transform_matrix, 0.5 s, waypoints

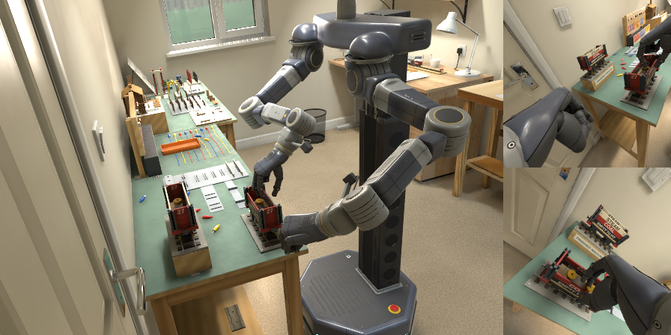R 399 180 126, 5 0 -100, 100 1 5, 16, tips 14 32 124, 23 62 125, 6 62 125, -10 41 65, -22 39 58. L 432 469 145, 2 -39 -92, -84 49 -23, 0, tips 21 -44 81, 17 -48 125, 6 -44 74, -10 -40 66, -22 -39 60. Base. Camera 692 1175 719, -22 -87 -43, -95 29 -11
right matrix: -0.014 0.998 0.053 0.399 1.000 0.014 -0.001 0.180 -0.001 0.053 -0.999 0.126; gripper: 0.016; thumb: 0.014 0.032 0.124; index: 0.023 0.062 0.125; middle: 0.006 0.062 0.125; ring: -0.010 0.041 0.065; little: -0.022 0.039 0.058
left matrix: -0.544 -0.839 0.018 0.432 -0.777 0.495 -0.390 0.469 0.319 -0.226 -0.921 0.145; gripper: 0.000; thumb: 0.021 -0.044 0.081; index: 0.017 -0.048 0.125; middle: 0.006 -0.044 0.074; ring: -0.010 -0.040 0.066; little: -0.022 -0.039 0.060
base: 0.000 0.000 0.000

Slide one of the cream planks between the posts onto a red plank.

right matrix: -0.013 0.999 0.053 0.401 1.000 0.013 -0.002 0.145 -0.002 0.053 -0.999 0.169; ring: -0.010 0.040 0.066; little: -0.021 0.039 0.060
